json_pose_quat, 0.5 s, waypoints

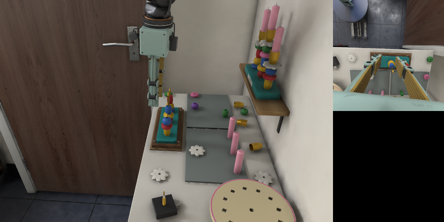R 608 531 154, -6 2 -100, 10 99 1, 55. Base. Camera 711 -254 599, -7 84 -54, 100 8 -1
{"arm": {"position": [0.608, 0.531, 0.154], "rotation": [0.028, -0.051, -0.998, -0.009], "gripper": 0.055}, "base": [0.000, 0.000, 0.000]}

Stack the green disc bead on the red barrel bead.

{"arm": {"position": [0.628, 0.693, 0.145], "rotation": [0.134, -0.199, -0.970, -0.047]}}
